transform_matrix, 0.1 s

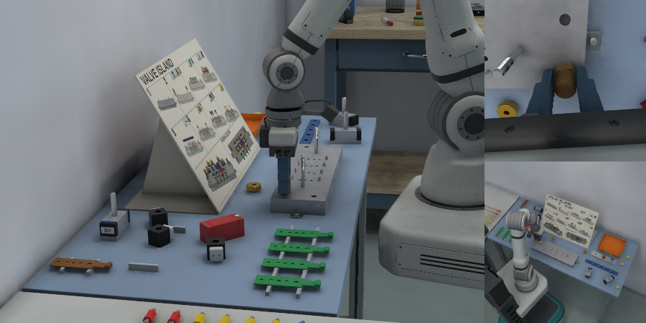R 356 172 50, 0 -1 -100, -30 95 -1, 23. Camera -178 1516 566, 40 -86 -31, -91 -41 -2
matrix: -0.954 -0.299 0.003 0.356 -0.299 0.954 -0.006 0.172 -0.001 -0.006 -1.000 0.050; gripper: 0.023

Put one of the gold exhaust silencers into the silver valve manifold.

matrix: -0.954 -0.298 0.003 0.356 -0.298 0.954 -0.006 0.172 -0.001 -0.006 -1.000 0.047; gripper: 0.000
